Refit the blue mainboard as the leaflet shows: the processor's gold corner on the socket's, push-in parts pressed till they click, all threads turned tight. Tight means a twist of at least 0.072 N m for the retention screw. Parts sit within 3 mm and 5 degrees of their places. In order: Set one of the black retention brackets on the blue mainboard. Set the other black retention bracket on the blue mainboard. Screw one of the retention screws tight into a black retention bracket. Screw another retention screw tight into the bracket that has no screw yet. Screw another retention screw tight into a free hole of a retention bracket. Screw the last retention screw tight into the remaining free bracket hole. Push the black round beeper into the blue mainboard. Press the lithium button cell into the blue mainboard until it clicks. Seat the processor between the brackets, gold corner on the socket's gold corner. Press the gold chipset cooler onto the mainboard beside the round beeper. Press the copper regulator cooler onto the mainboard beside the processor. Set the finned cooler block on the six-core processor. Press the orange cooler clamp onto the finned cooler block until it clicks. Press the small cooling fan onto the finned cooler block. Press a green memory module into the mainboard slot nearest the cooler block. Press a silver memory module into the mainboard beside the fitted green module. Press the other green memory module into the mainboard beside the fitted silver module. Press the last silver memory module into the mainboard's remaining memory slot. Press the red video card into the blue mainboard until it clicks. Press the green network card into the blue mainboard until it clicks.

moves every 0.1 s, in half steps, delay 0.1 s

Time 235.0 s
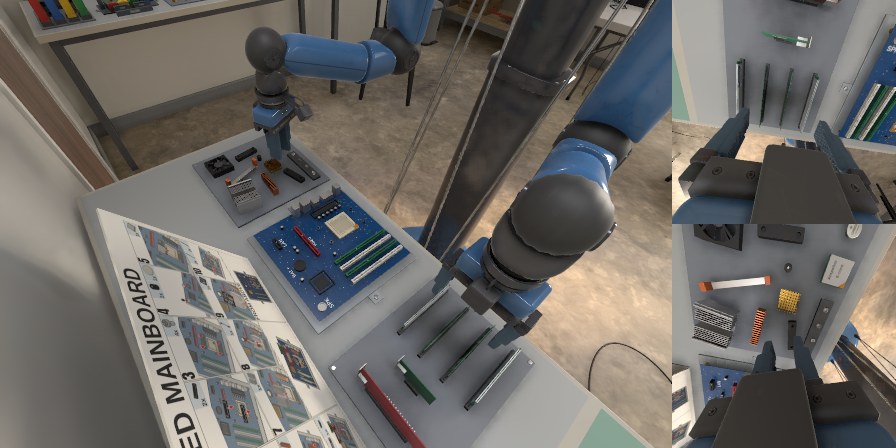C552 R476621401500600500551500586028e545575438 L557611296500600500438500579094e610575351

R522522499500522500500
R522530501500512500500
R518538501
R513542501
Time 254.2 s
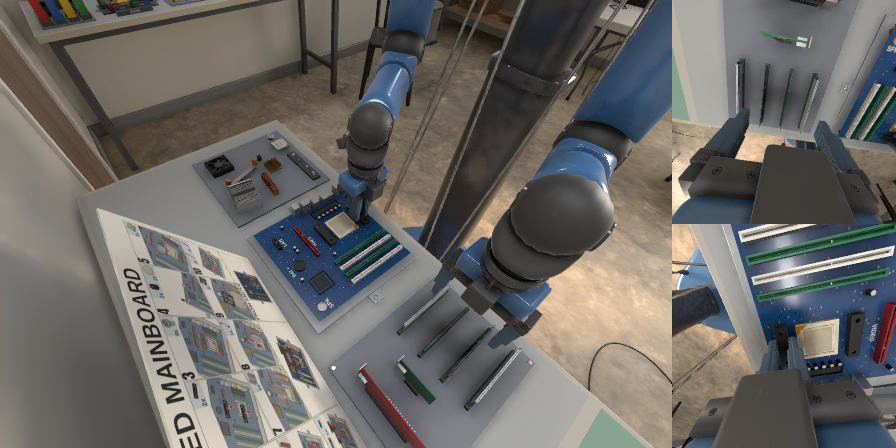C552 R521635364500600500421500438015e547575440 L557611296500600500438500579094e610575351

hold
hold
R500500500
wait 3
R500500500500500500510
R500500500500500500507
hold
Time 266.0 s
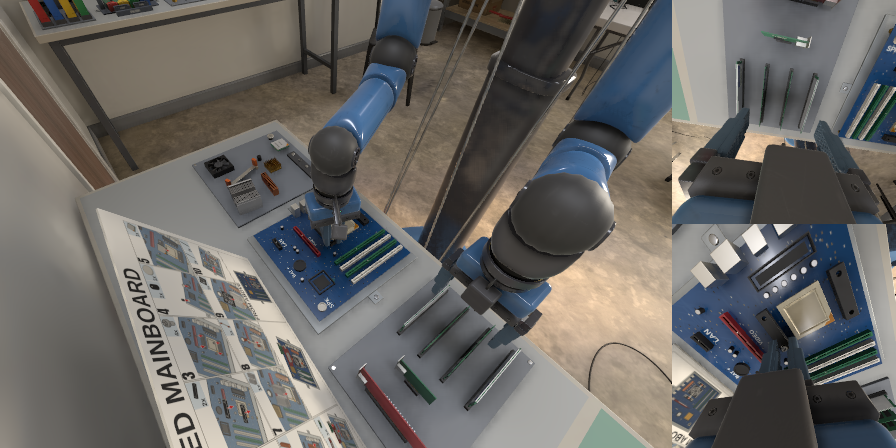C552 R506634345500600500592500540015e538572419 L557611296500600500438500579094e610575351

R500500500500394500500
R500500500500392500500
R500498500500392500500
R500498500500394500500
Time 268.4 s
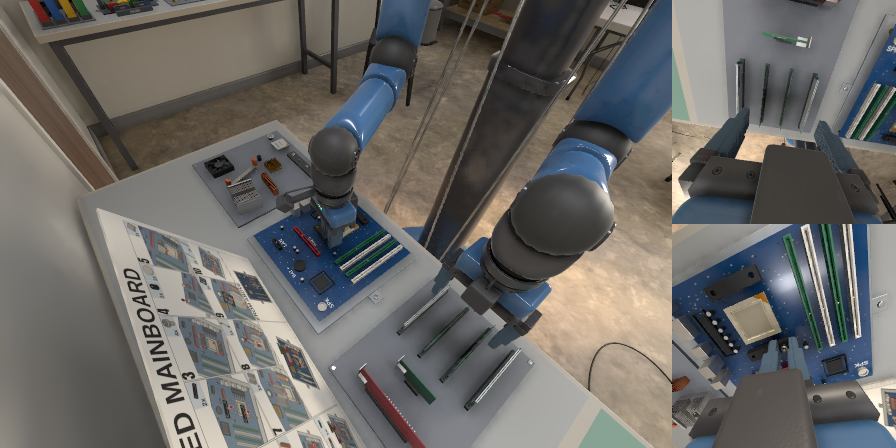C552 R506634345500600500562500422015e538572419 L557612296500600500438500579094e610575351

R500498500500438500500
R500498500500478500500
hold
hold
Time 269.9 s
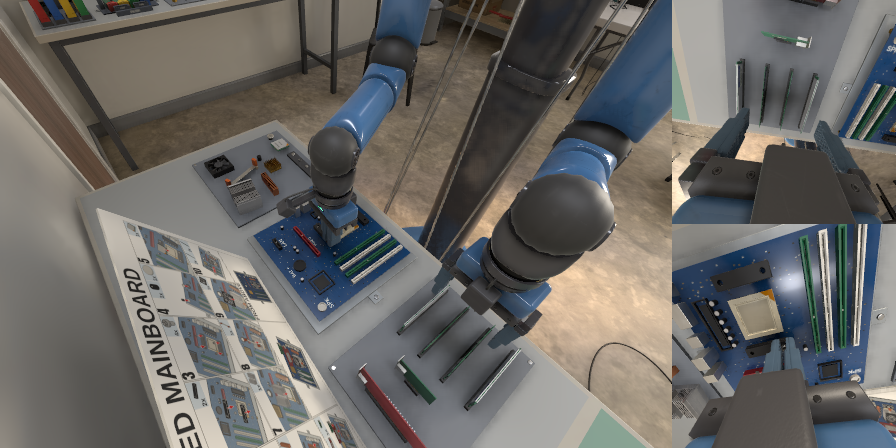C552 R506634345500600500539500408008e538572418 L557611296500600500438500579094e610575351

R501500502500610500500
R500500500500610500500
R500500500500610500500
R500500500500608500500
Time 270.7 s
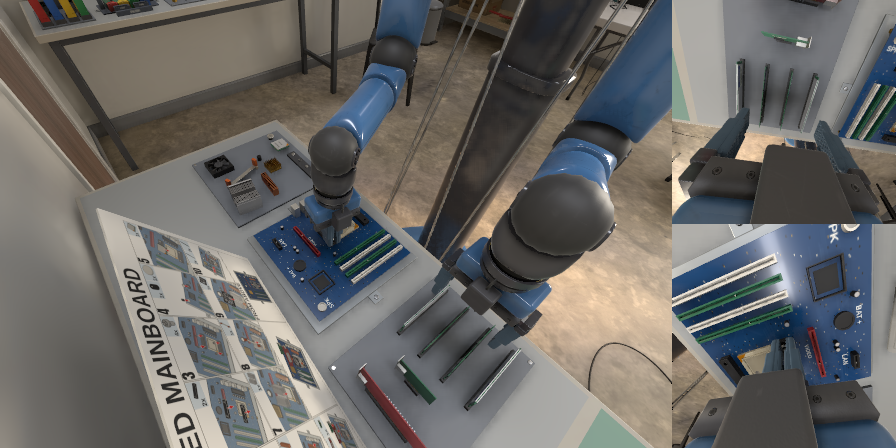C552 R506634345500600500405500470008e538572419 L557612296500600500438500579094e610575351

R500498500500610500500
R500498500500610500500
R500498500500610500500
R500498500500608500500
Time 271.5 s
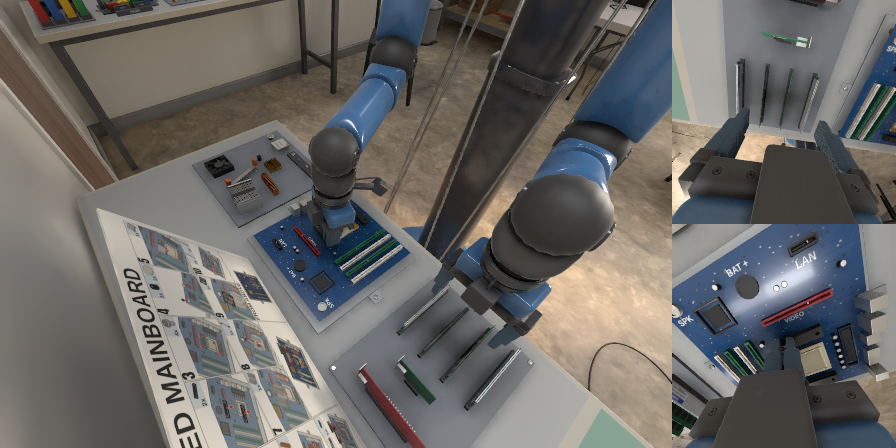C552 R506634345500600500479500598008e538572418 L557612296500600500438500579094e610575351

R500498500500610500500
R500498500500610500500
R500498500500610500500
R500498500500610500500
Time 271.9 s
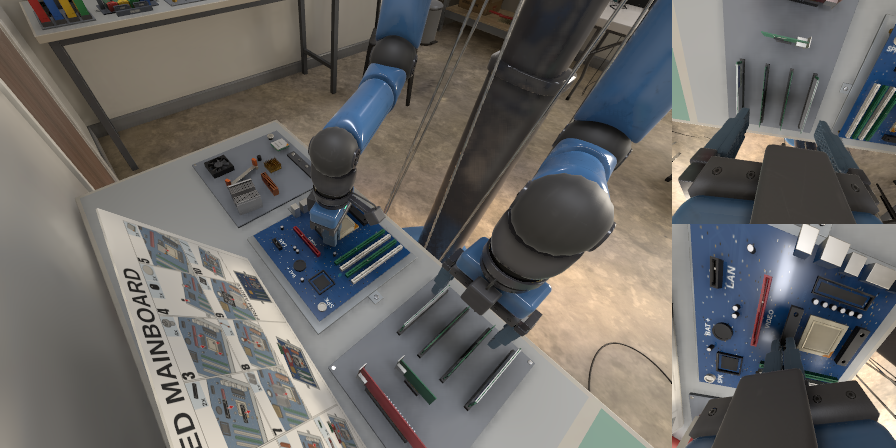C552 R506634345500600500559500581008e538572418 L557612296500600500438500579094e610575351

R500498500500608500500
R500498500500610500500
R500498500500610500500
R500498500500584500510
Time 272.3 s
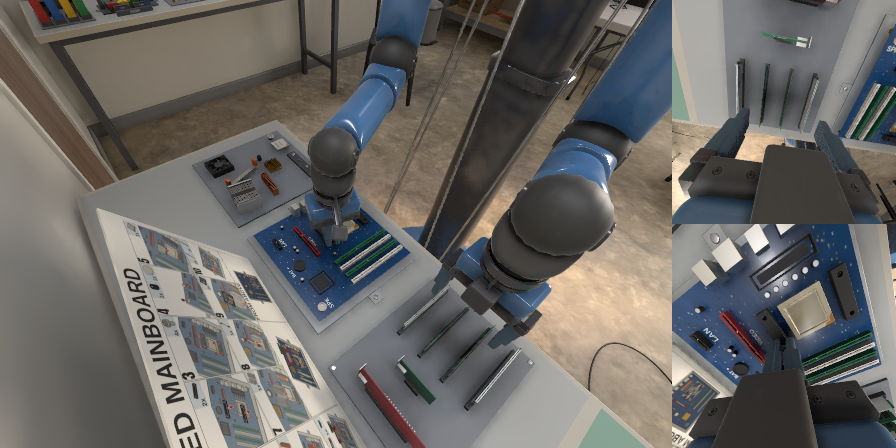C552 R506634345500600500598500521008e537572418 L557612296500600500438500579094e610575351

R501498502500540500507
hold
hold
hold
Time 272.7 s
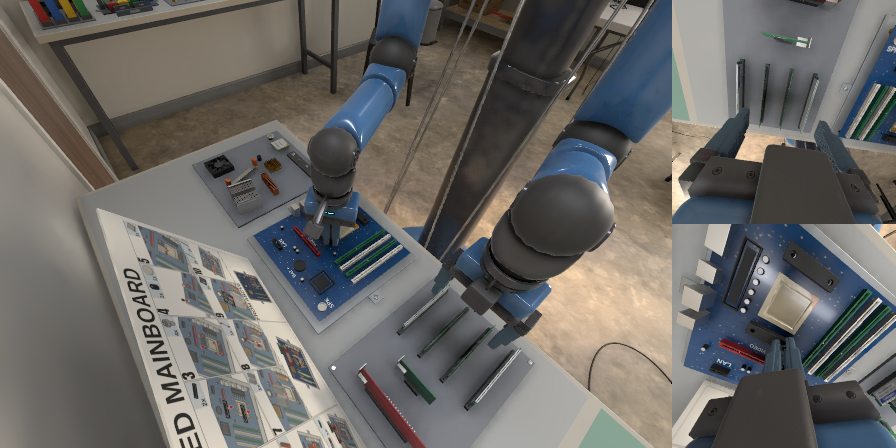C552 R506634345500600500598500483013e538572418 L557612296500600500438500579094e610575351

hold
R500500500500476500500
R500500500500432500500
R500500500498400501500
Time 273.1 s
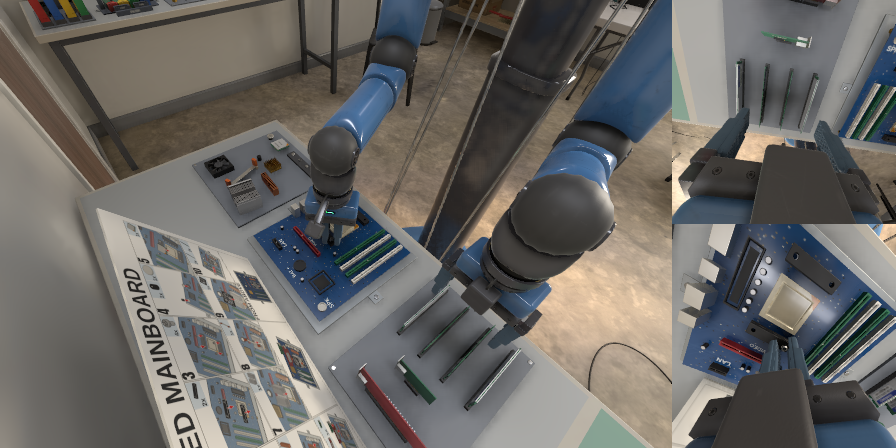C552 R506634345500600500600500497015e538572418 L557612296500600500438500579094e610575351

R500500500498392501500
R500500500500390500500
R500498500500390500500
R500498500500390500500
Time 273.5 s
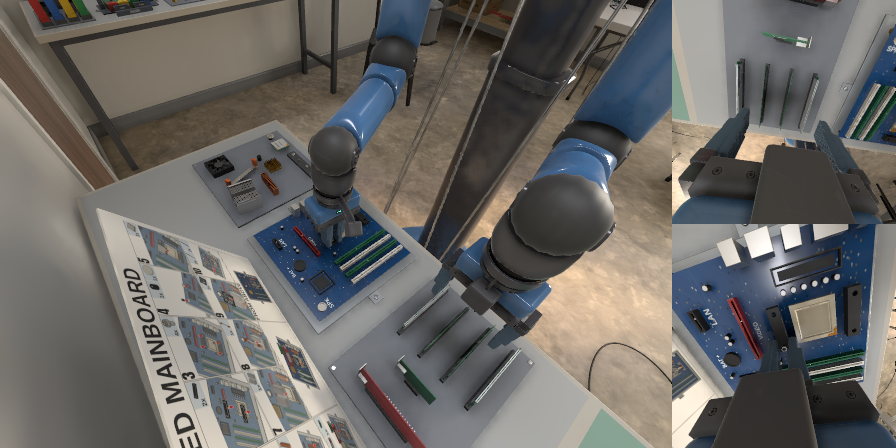C552 R506634345500600500570500571015e538572419 L557612296500600500438500579094e610575351

R500500500500390500500
R500500500500390500500
R502500499500390500500
R500500500500390500500
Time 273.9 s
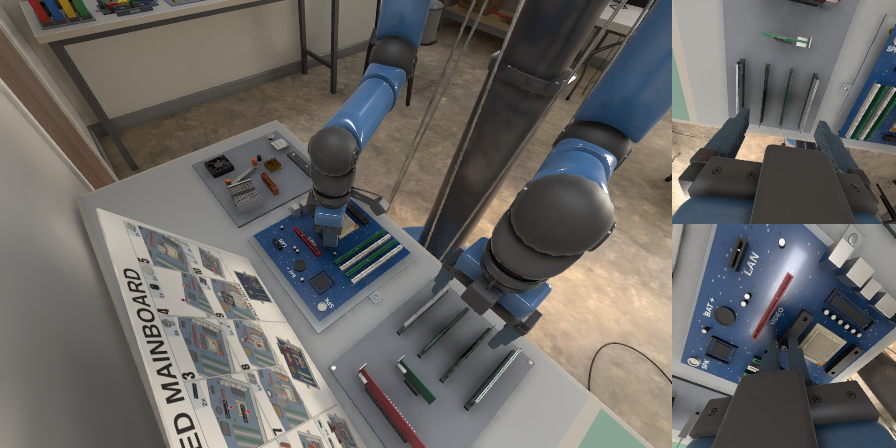C552 R506634345500600500494500600015e538572419 L557612296500600500438500579094e610575351

R500498500500392500500
R500498500500392500500
R500500500500390500500
R500500500500390500500
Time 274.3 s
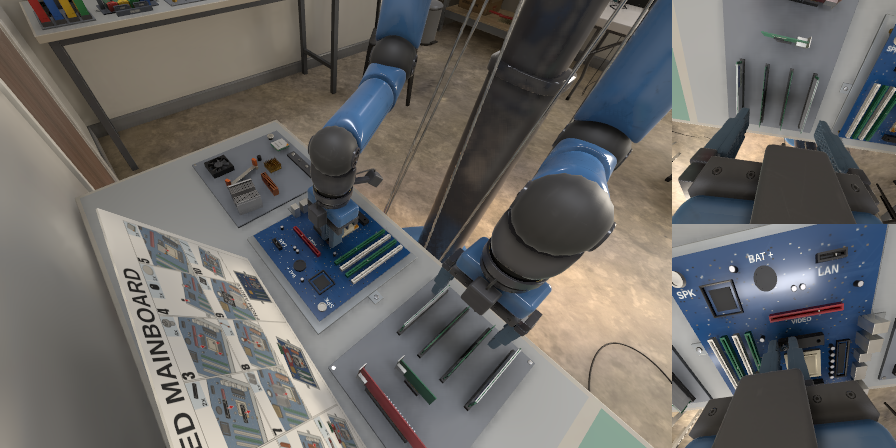C552 R506634345500600500422500563015e538572418 L557612296500600500438500579094e610575351

R500500500500390500500
R501500502500390500500
R501500502500390500500
R500498500500390500500
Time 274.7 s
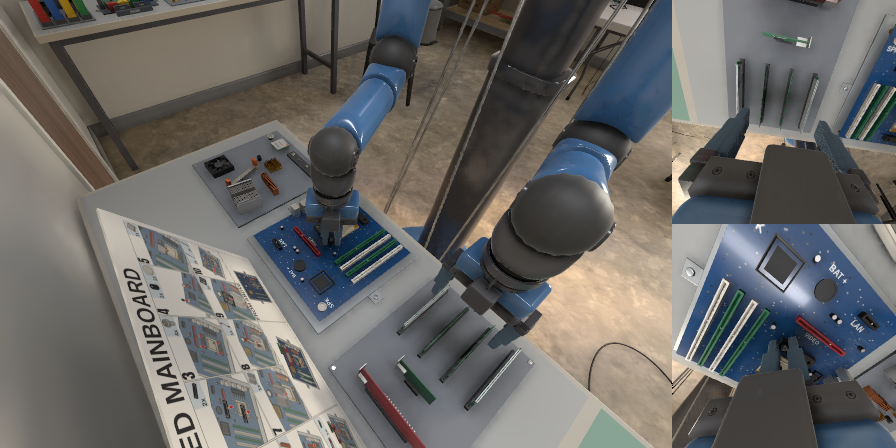C552 R506634345500600500401500485015e538572419 L557612296500600500438500579094e610575351

R500498500500390500500
R500500500500390500500
R500500500500390500500
R500500500498390501500
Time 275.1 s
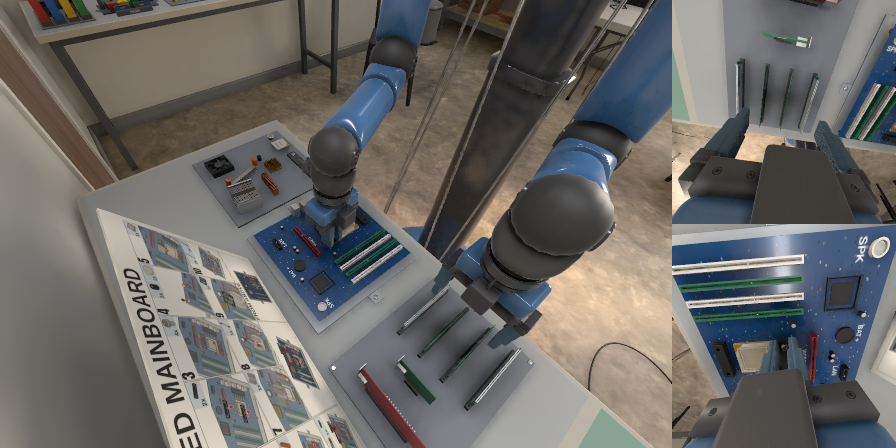C552 R506634345500600500445501416015e538572418 L557612296500600500438500579094e610575351

R500500500498390501500
R500500500500392500500
R500498500500390500500
R500498500500390500500
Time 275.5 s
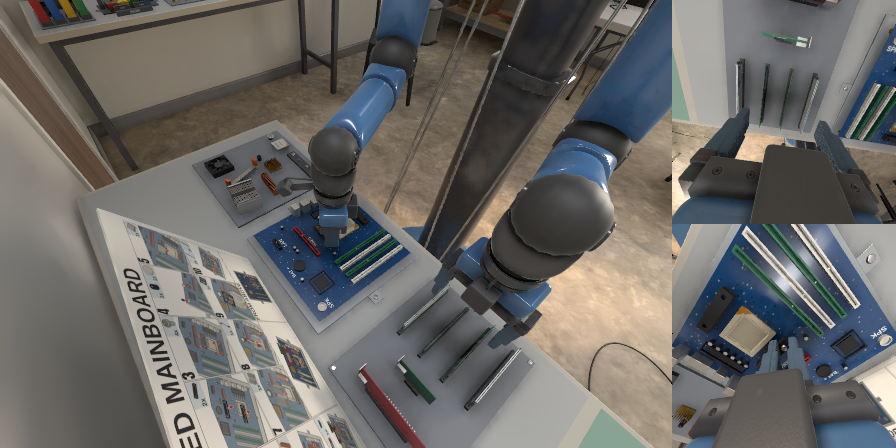C552 R506634345500600500525500403015e538572419 L557611296500600500438500579094e610575351

R501500502500390500500
R500500500500416500500
R500500500500460500500
hold
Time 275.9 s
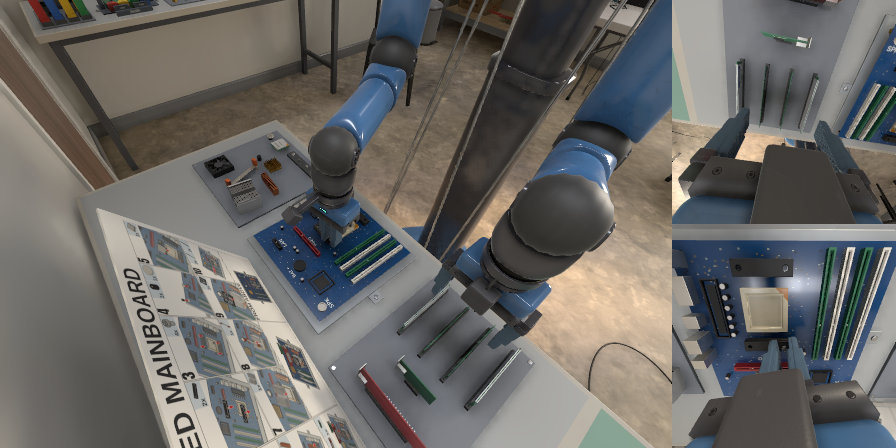C552 R506634345500600500581500441015e538572418 L557612296500600500438500579094e610575351

hold
R500500500500500500485
hold
hold
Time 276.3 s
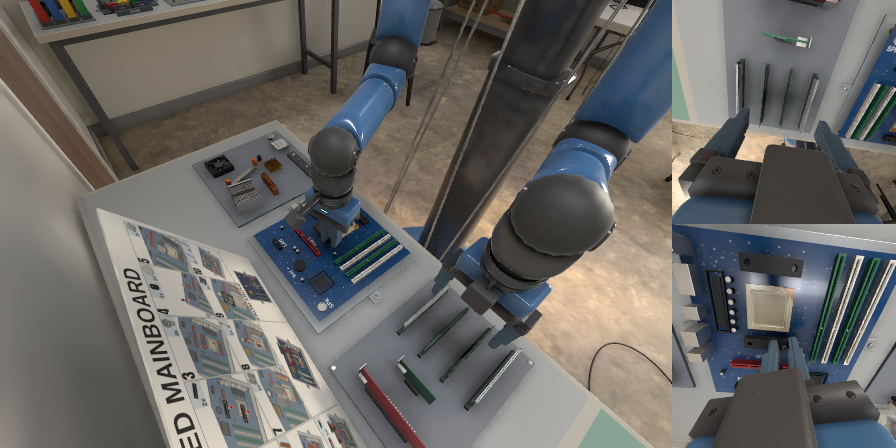C552 R506634345500600500582500442008e538572418 L557612296500600500438500579094e610575351

R500498500
R500498500500508500500
R500498500500548500500
R500498500500588500500
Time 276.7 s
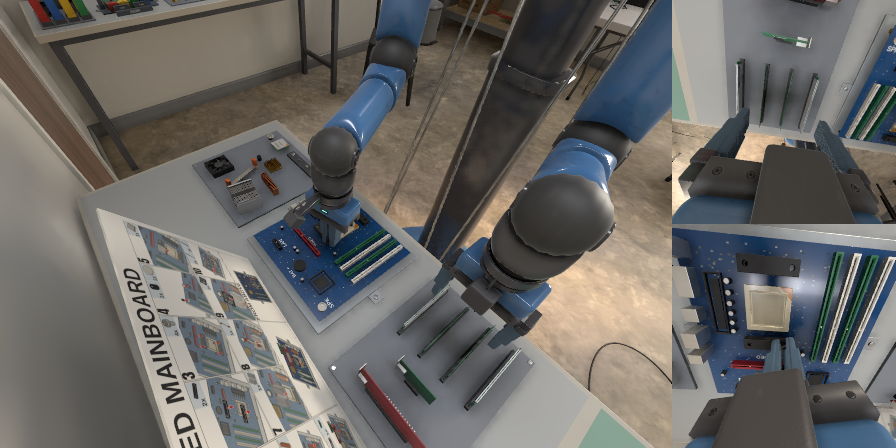C552 R506634345500600500572500430008e538572418 L557612296500600500438500579094e610575351

R500498500500604500500
R500498500500608500500
R500498500500610500500
R500498500500610500500
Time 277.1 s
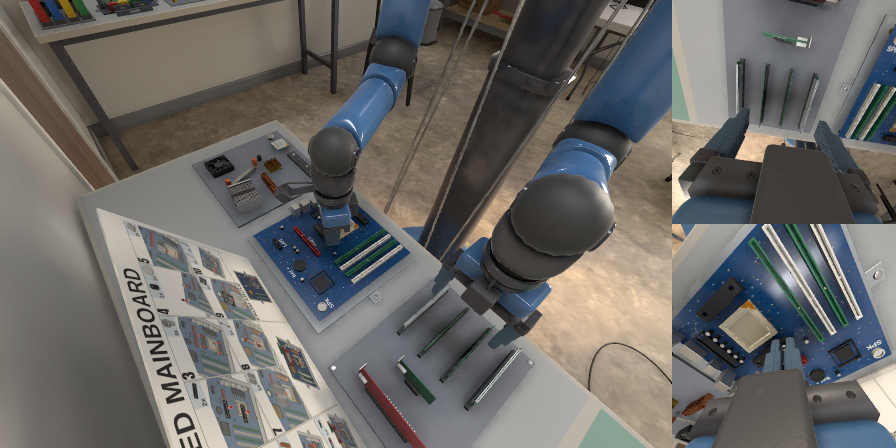C552 R506634345500600500499500400008e538572419 L557612296500600500438500579094e610575351

R500498500500610500500
R500498500500610500500
R500498500500610500500
R501498502500610500500
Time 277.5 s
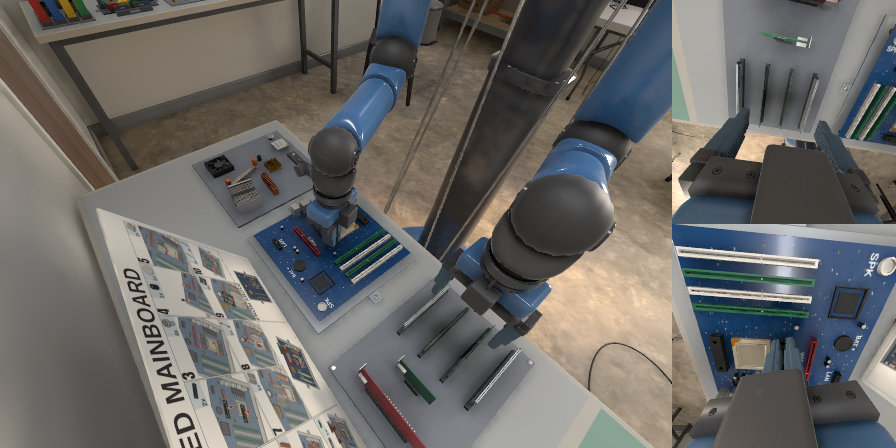C552 R506634345500600500425500434008e538572419 L557612296500600500438500579094e610575351

R501498502500610500500
R501498502500610500500
R500498500500608500500
R500498500500610500500
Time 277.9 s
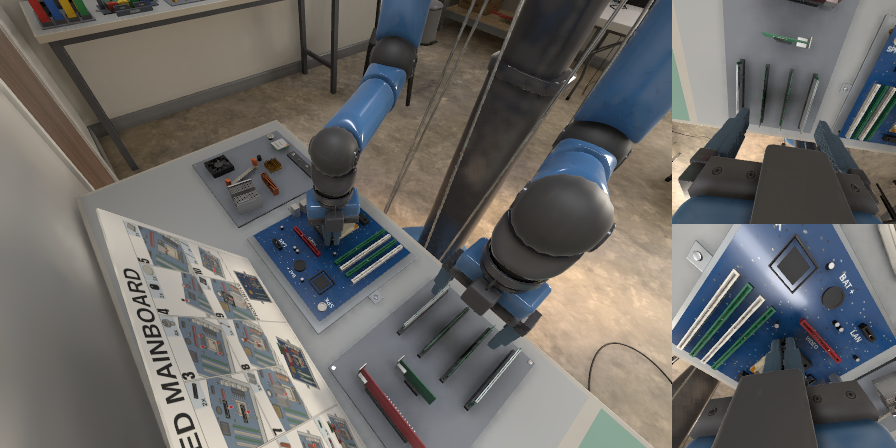C552 R506634345500600500401500511008e538572419 L557612296500600500438500579094e610575351

R500498500500610500500
R500498500500610500500
R501498502500610500500
R501498502500610500500
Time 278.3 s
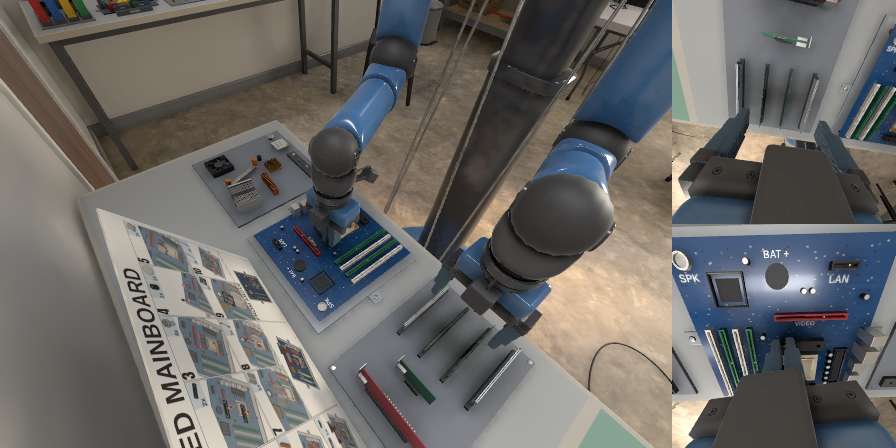C552 R506634345500600500442500581008e538572419 L557612296500600500438500579094e610575351

R501498502500610500500
R500498500500610500500
R500498500500610500500
R500498500500610500500
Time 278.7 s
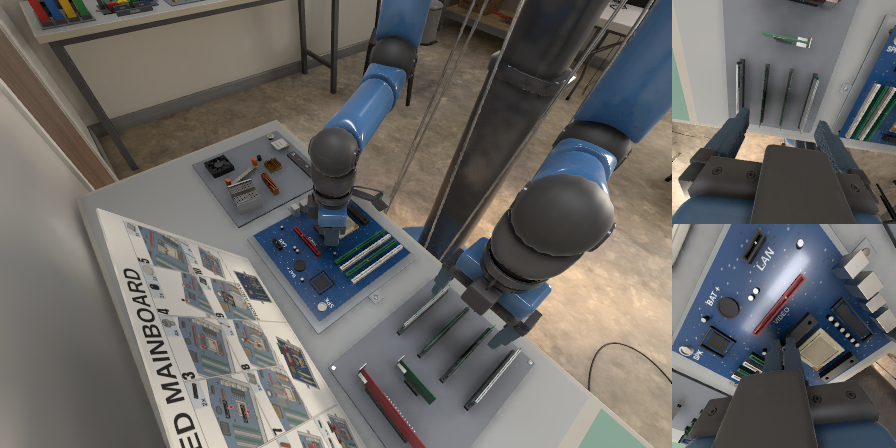C552 R506634345500600500521500598008e538572418 L557612296500600500438500579094e610575351

R500498500500610500500
R501498502500610500500
R501498502500610500500
R501498502500610500500
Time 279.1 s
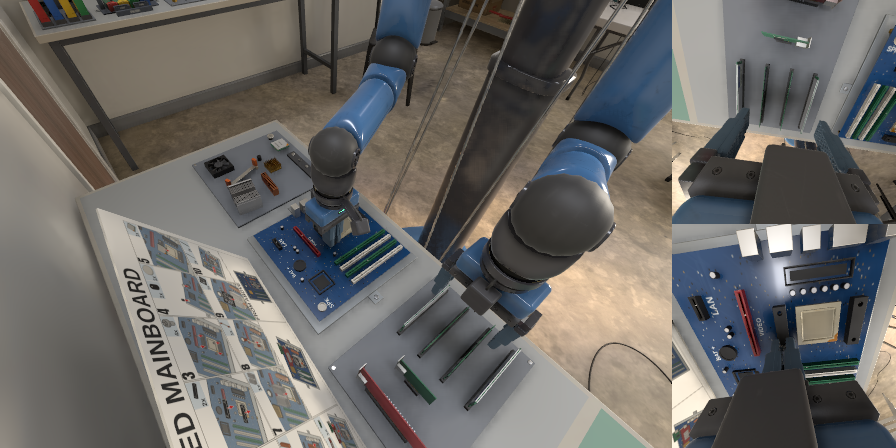C552 R506634345500600500587500550008e538572419 L557612296500600500438500579094e610575351

R500498500500610500500
R500498500500602500510
R500498500500562500507
R500498500500522500500
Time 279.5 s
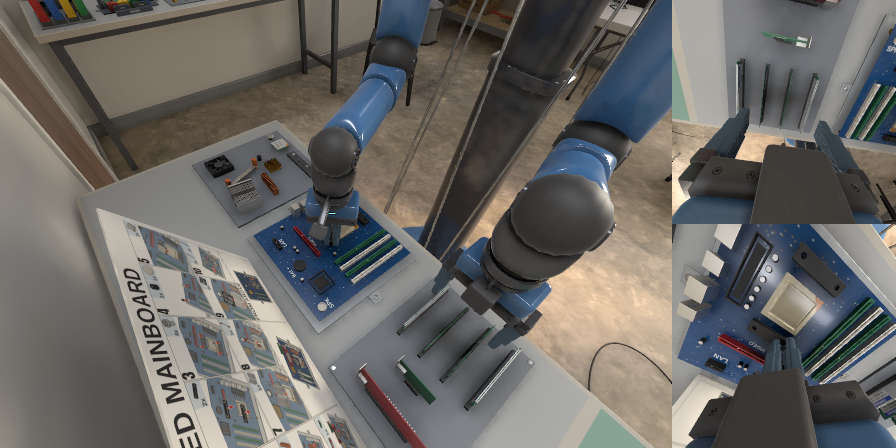C552 R506634345500600500599500484013e538572418 L557612296500600500438500579094e610575351

hold
R501500502500492500500
R501500502500452500500
R500498500500412500500
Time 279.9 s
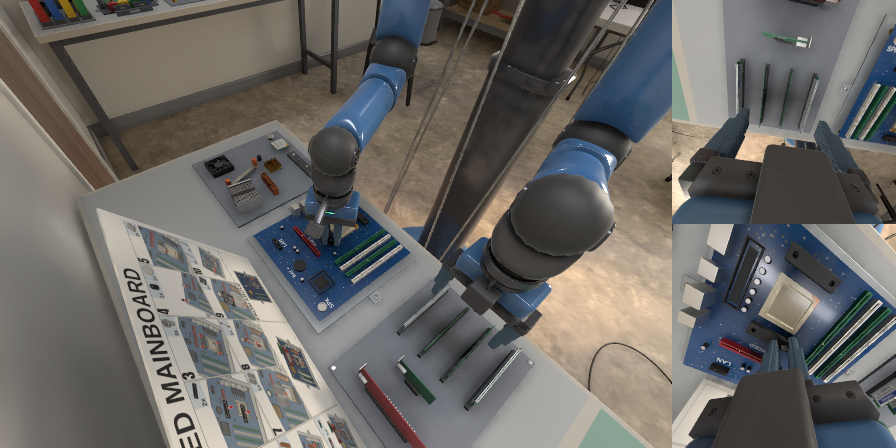C552 R506634345500600500600500498015e538572419 L557612296500600500438500579094e610575351

R500498500500394500500
R500500500500390500500
R500500500500390500500
R500500500500390500500
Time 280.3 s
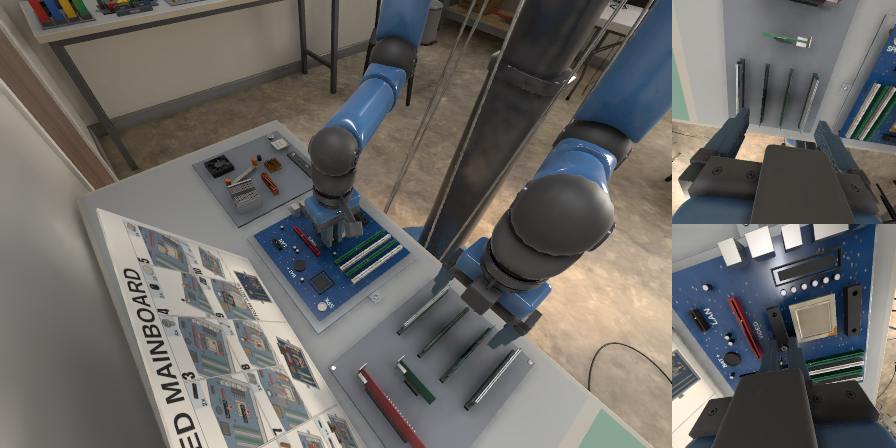C552 R506634345500600500577500564015e538572419 L557612296500600500438500579094e610575351

R500500500500390500500
R500500500500392500500
R500498500500392500500
R502498499500390500500
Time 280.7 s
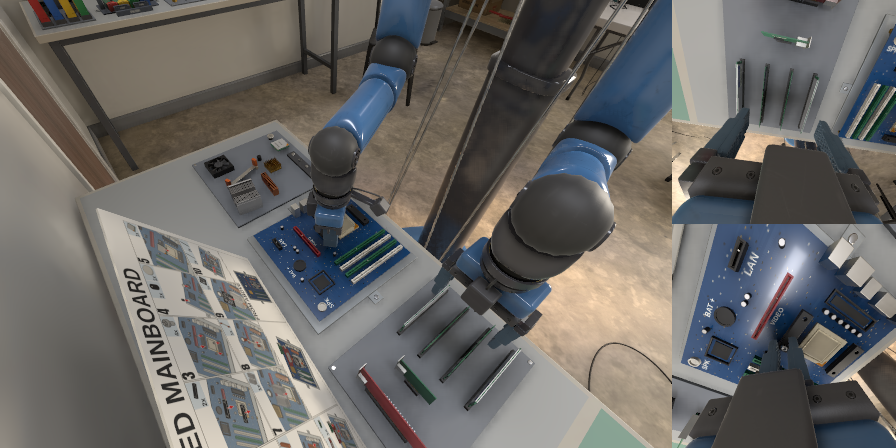C552 R506634345500600500505500600015e538572419 L557612296500600500438500579094e610575351

R503500501500390500500
R501500502500390500500
R500500500500390500500
R500500500500390500500
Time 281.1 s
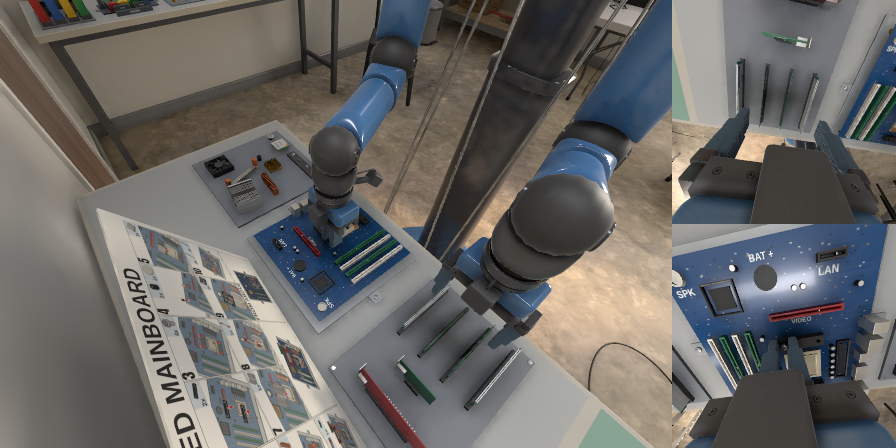C552 R506634345500600500422500563015e538572419 L557612296500600500438500579094e610575351

R500498500500390500500
R500498500500390500500
R500500500500390500500
R500500500500390500500
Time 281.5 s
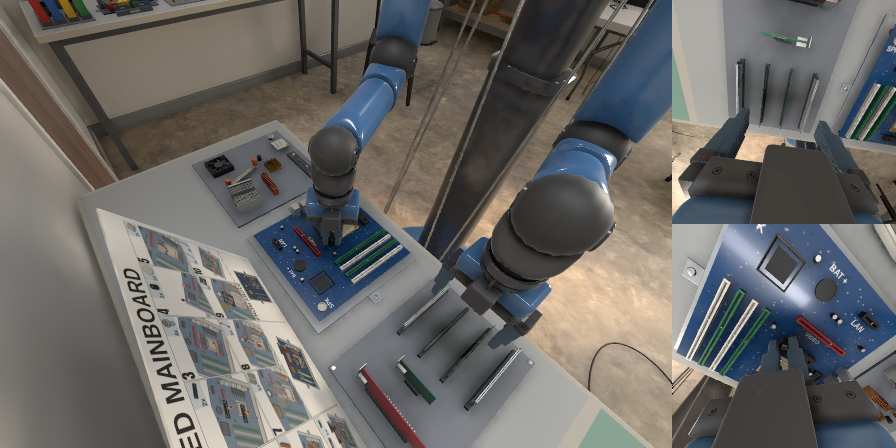C552 R506634345500600500401500484015e538572419 L557612296500600500438500579094e610575351

R500500500500392500500
R500500500501390502500
R500498500501390502500
R500498500500390500500
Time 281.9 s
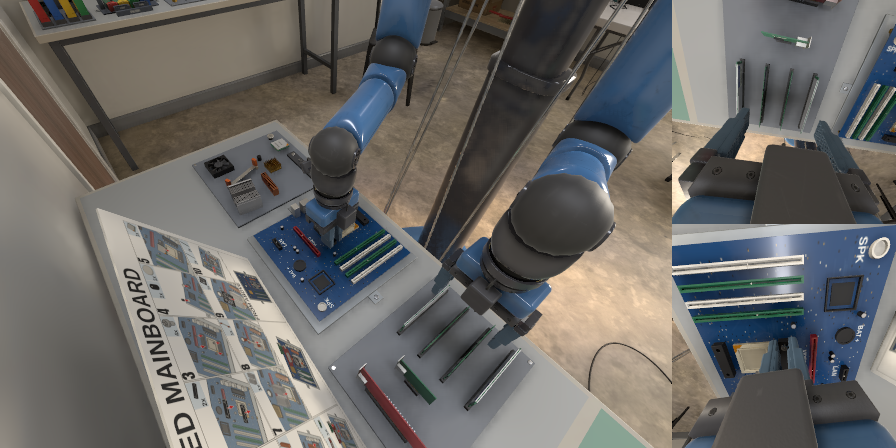C552 R506634345500600500437500422015e538572418 L557612296500600500438500579094e610575351

R500500500499392498500
R500500500500392500500
R500500500500390500500
R501500502500390500500
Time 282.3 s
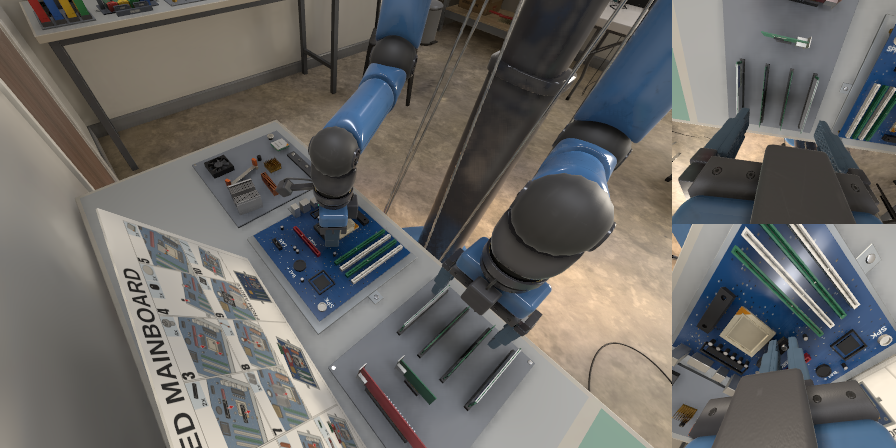C552 R506634345500600500525500403015e538572418 L557612296500600500438500579094e610575351

R501500502500390500500
R500498500500398500500
R500498500500436500500
hold
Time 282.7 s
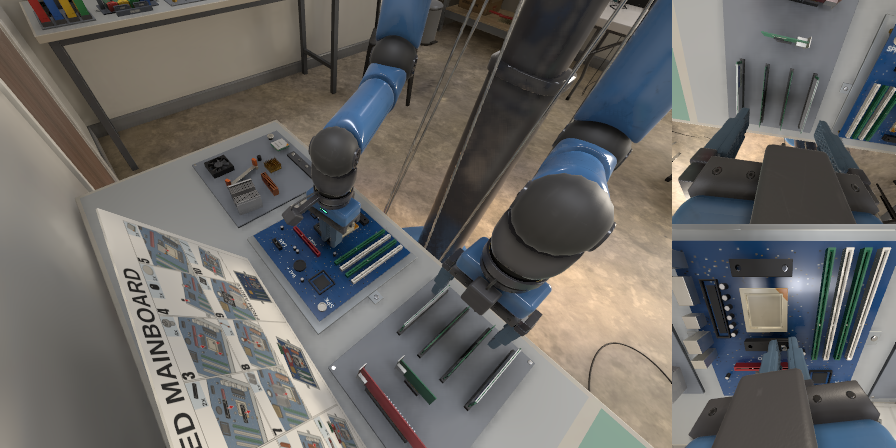C552 R506633345500600500581500441015e538572418 L557612296500600500438500579094e610575351

hold
hold
R500500500500500500485
hold
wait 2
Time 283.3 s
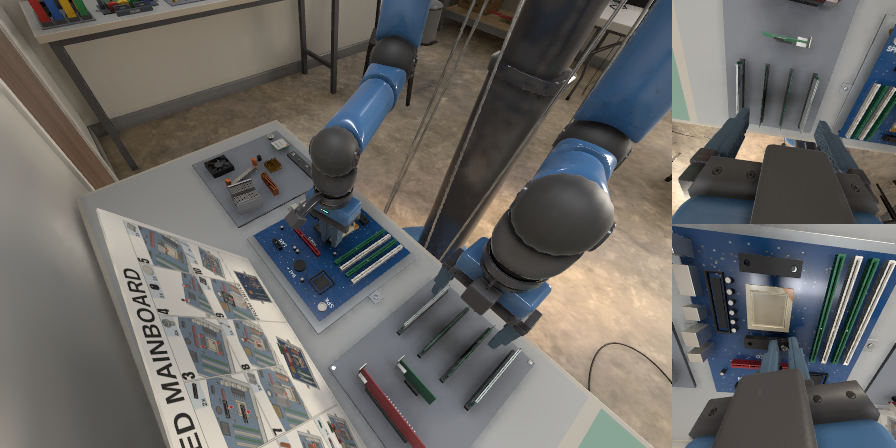C552 R506634345500600500581500442012e538572418 L557612296500600500438500579094e610575351

hold
hold
R500500500500524500500
R500500500500568500500
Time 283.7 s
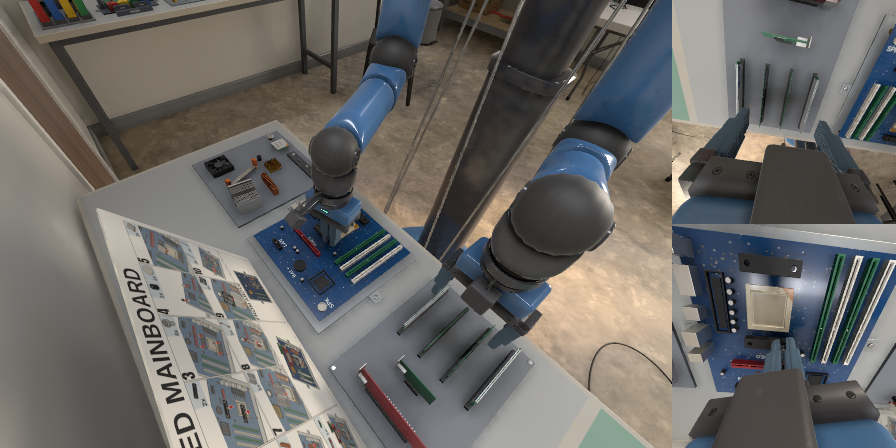C552 R506634345500600501577500436008e538572418 L557612296500600500438500579094e610575351

R500500500498600501500
R500500500498610501500
R500500500500610500500
R500500500500610500500
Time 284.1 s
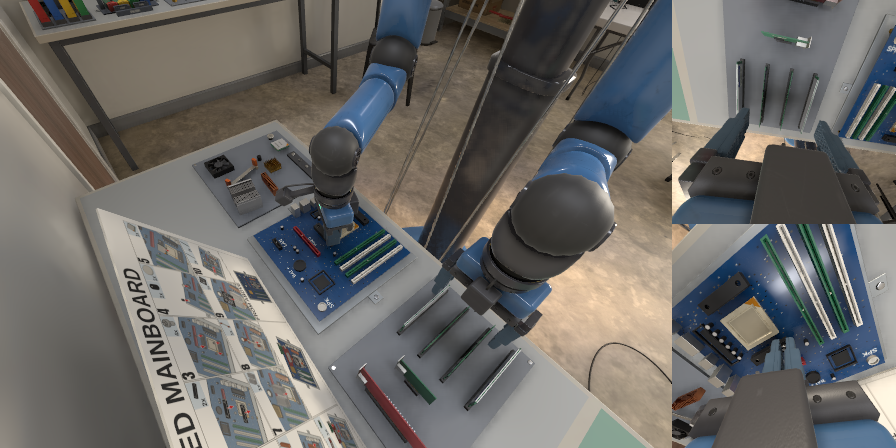C552 R506634345500600500509500400008e538572419 L557612296500600500438500579094e610575351

R500500500500610500500
R500500500500608500500
R500498500500610500500
R501498502500610500500
